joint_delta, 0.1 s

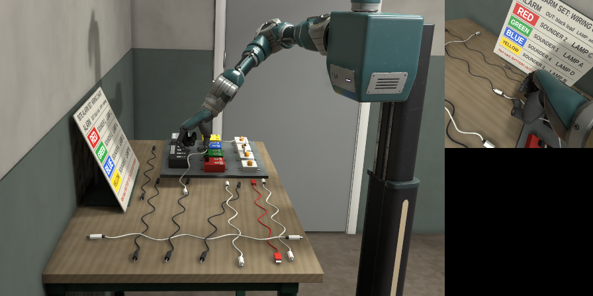R joints 55 83 -90 120 34 -31 74, 438 -269 100, 1 26 -97, 100 -5 0, 9, tips 17 30 107, 18 64 108, 6 43 74, -10 40 66, -21 39 59. Torso joints 805. Base. Camera 774 1262 591, -26 -92 -29, -97 26 3

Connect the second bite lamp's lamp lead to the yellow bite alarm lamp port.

R453449496400502650543501t500500500i500500500m500500499r500500500l500501499 B500500500
